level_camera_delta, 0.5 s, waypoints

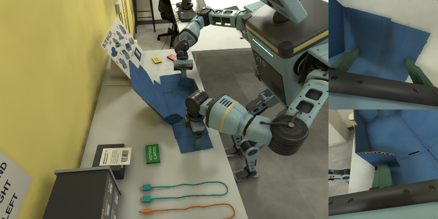R 98 674 914, 4 57 -82, -100 -1 -6, 0. L 112 713 550, 0 100 0, 18 0 -98, 110. Base. Camera 1527, -2 70 71, 100 3 0

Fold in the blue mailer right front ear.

R507504445500477500500 L499522500501501499501 B500500500
